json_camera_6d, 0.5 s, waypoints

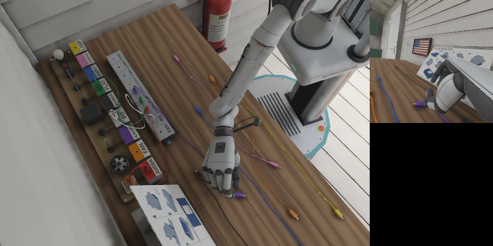R 166 237 1060, 24 92 30, -39 38 -84, 10, tips 24 45 154, 25 89 157, 9 62 105, -14 57 94, -31 55 84. Base. Camera 1119, 0 -46 -89
{"arm": {"position": [0.166, 0.237, 1.060], "rotation": [0.887, -0.086, -0.453, -0.391, 0.381, -0.838], "gripper": 0.010, "thumb": [0.024, 0.045, 0.154], "index": [0.025, 0.089, 0.157], "middle": [0.009, 0.062, 0.105], "ring": [-0.014, 0.057, 0.094], "little": [-0.031, 0.055, 0.084]}, "base": [0.000, 0.000, 0.000]}

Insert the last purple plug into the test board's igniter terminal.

{"arm": {"position": [0.167, 0.237, 1.072], "rotation": [0.812, -0.228, -0.538, -0.291, 0.640, -0.711], "gripper": 0.010, "thumb": [0.025, 0.045, 0.155], "index": [0.025, 0.089, 0.156], "middle": [0.009, 0.062, 0.106], "ring": [-0.014, 0.057, 0.094], "little": [-0.030, 0.055, 0.085]}, "base": [0.000, 0.000, 0.000]}
